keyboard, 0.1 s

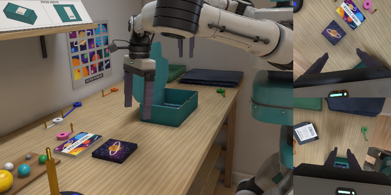R 179 213 1303, 0 100 0, 89 0 -46, 40. L -43 303 827, -9 99 -4, -48 -1 88, 119. Base. Camera 1216, -1 31 95, 100 4 0

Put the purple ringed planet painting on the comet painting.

L> a12 f4 s14 q7
